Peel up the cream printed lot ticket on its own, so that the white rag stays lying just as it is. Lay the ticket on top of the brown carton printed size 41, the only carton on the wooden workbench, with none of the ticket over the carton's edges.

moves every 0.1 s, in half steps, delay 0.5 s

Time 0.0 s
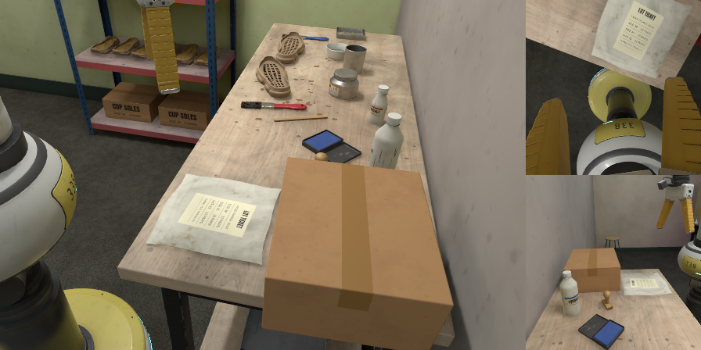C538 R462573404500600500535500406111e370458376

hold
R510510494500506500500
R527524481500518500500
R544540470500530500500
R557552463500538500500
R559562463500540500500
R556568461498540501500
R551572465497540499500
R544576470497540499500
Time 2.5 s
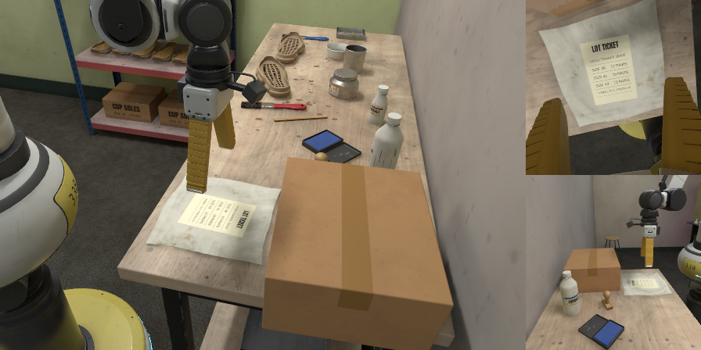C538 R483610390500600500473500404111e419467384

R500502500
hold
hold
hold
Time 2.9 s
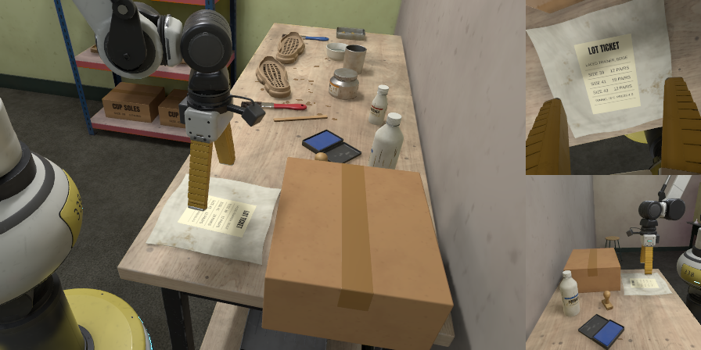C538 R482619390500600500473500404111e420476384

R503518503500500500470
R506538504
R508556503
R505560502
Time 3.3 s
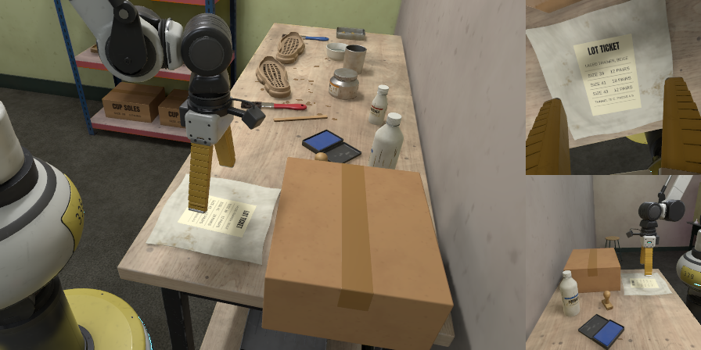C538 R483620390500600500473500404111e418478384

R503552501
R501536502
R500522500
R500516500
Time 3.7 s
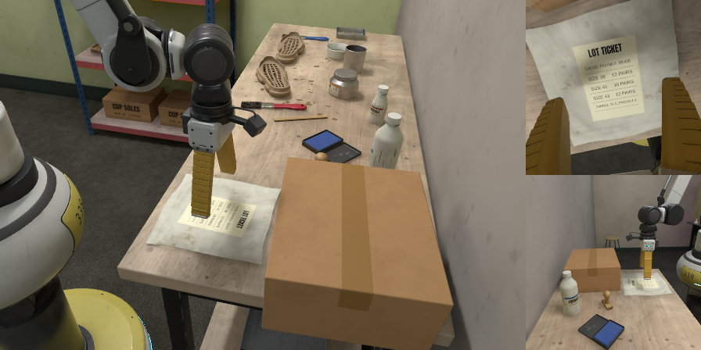C538 R483625390500600500473500404097e422480384

R500512500
R500508500
hold
R500504500500500500490
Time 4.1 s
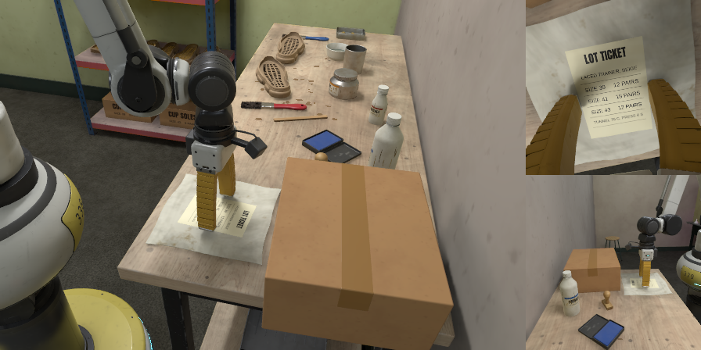C538 R484634391500600500473500404081e434486386

R500504500500500500490
R500504500500500500490
hold
R500506500500500500490
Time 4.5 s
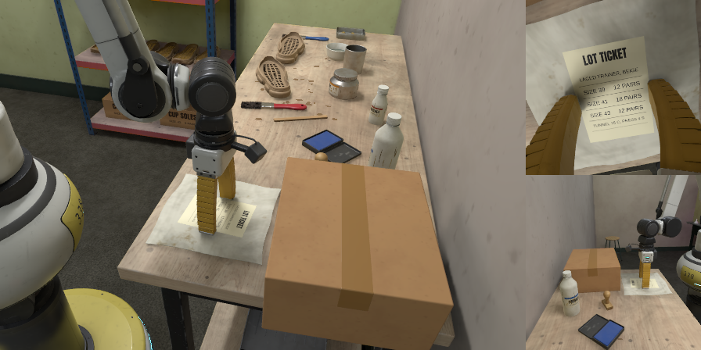C538 R484636390500600500473500404081e436488386

R500506500500500500490
R500506500500500500490
R502506499500500500490
R502506499500500500490
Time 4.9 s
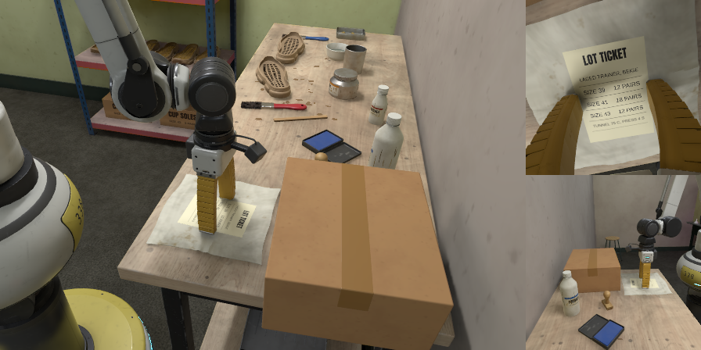C538 R484636390500600500473500404073e436487386

R503506501500500500493
R501506502
hold
hold
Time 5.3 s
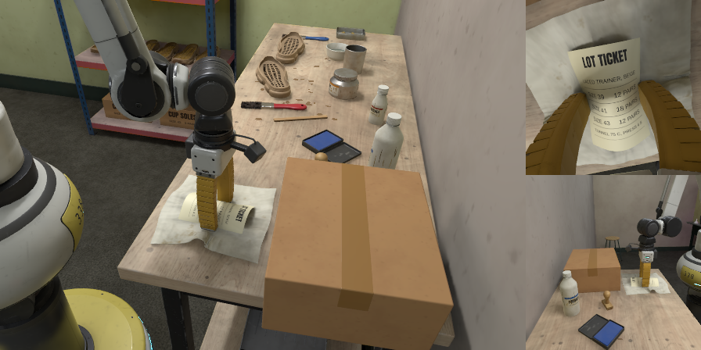C538 R484636390500600500473500404057e436487386

hold
R500484500500500500492
R500458500
R500424500
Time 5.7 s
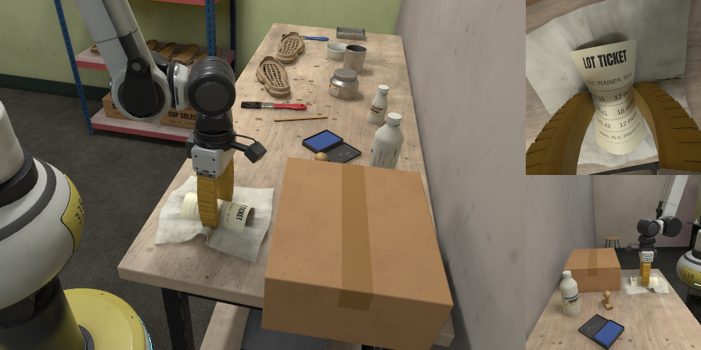C538 R484636390500600500473500404049e436487386

R500406500
R498434501
R498474501
R502496499
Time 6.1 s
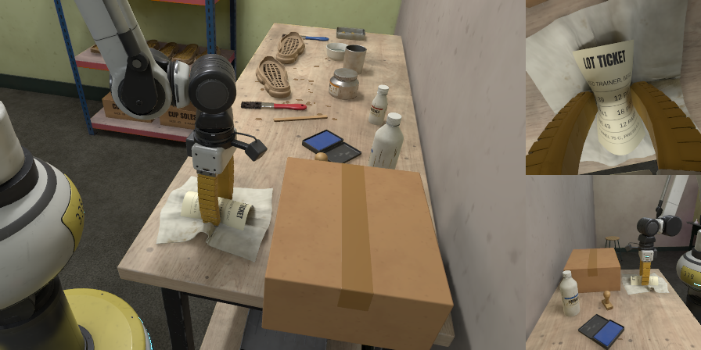C538 R484634391500600500473500404043e435487386

hold
R500494500
R502468499
R506438498
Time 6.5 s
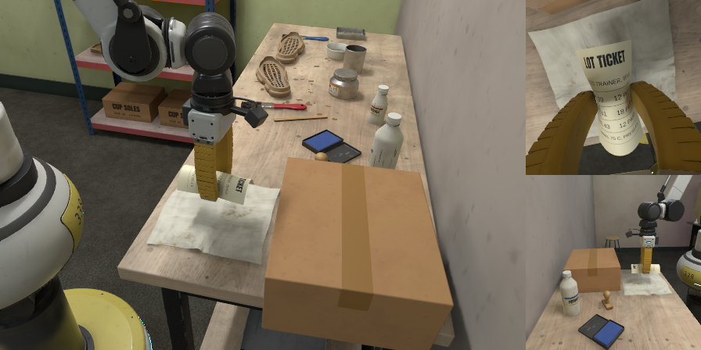C538 R483619391500600500473500404043e419478384

R514414491
R530404484
R553414471
R573434461
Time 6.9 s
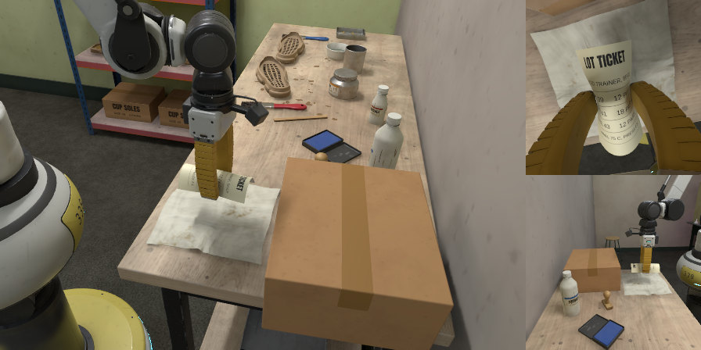C538 R484618391500600500473500404043e417478384

R589462453
R598484448
R601504446
R603516445
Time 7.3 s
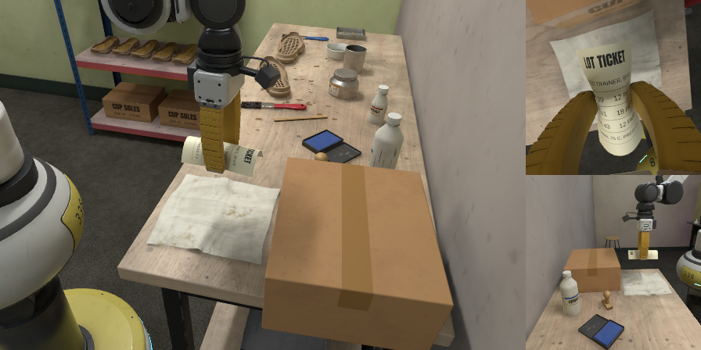C538 R488600388500600500473500404043e404474382

R600522447
R598526448
R600534447
R595538451
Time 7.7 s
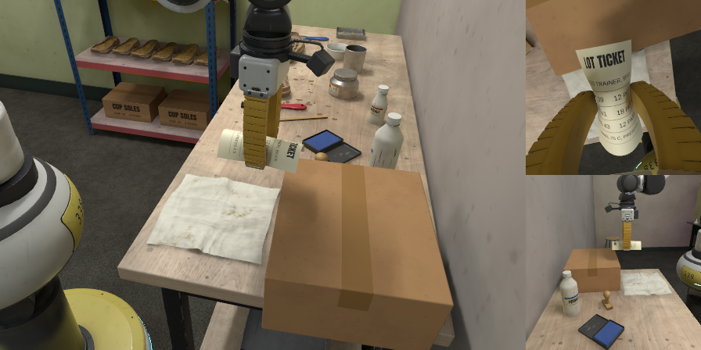C538 R506593379500600500473500404043e410475381

R573536461
R548528475
R527522486
R514520492
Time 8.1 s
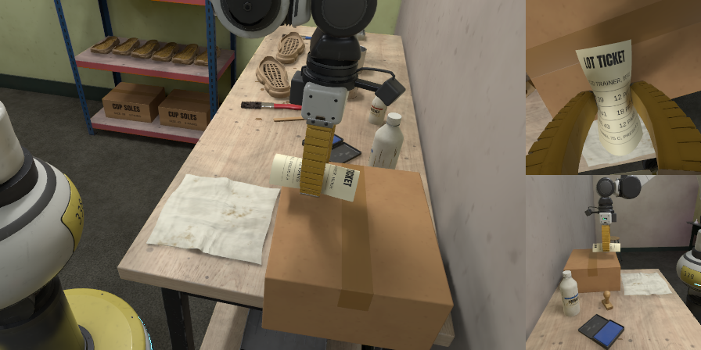C538 R526598368499600500473500404043e428483377

R505512496
hold
hold
hold
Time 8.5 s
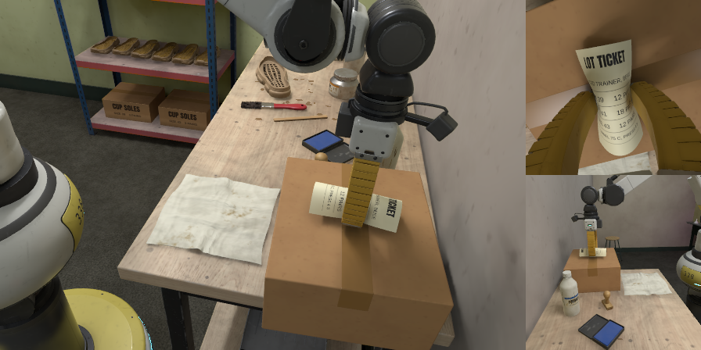C538 R540604361500600500473500404043e442492373

R500500500500500500540
R500500500500500500540
R500500500500500500540
R500500500500500500540
R500500500500500500529
hold
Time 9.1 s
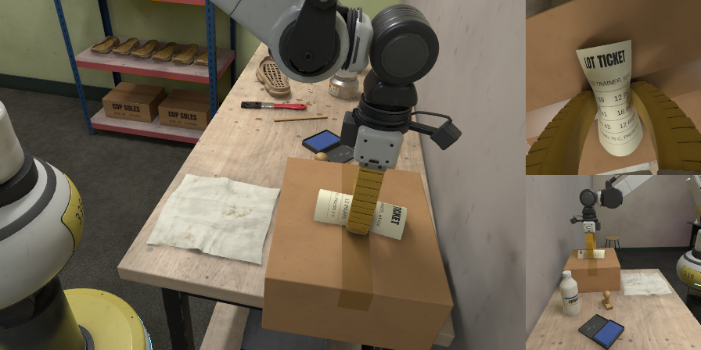C538 R541606360500600500473500404043e444494373

R500490500500500500528
R500470500
R500444500
R498422501
